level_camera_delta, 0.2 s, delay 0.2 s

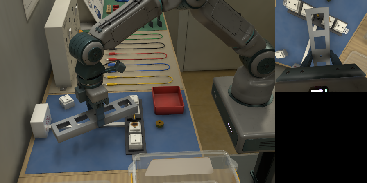R -128 620 718, 2 100 1, 51 0 -86, 56. Base. Camera 718, -1 60 80, 100 1 0

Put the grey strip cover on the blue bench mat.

R444531466501554502490 B500500500
